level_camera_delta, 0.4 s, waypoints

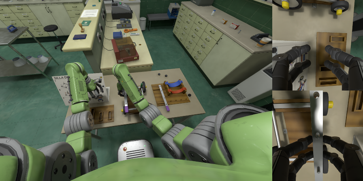R -88 628 392, 1 100 0, -99 1 -14, 14, tips 19 -15 146, 18 16 146, -18 16 146, -18 -15 145. L -285 612 374, 26 96 -7, 14 -11 -98, 29, tips 18 22 146, 18 -23 147, -18 -22 146, -18 23 147. Base. Head -8 56. Camera 794, 0 83 56, 100 0 0

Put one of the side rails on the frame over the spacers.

R497503499500500501486t500522488i500468482m500469483r500531483 L501500500500500500501t500500500i500500500m500500500r500500501 B500500500 E500500
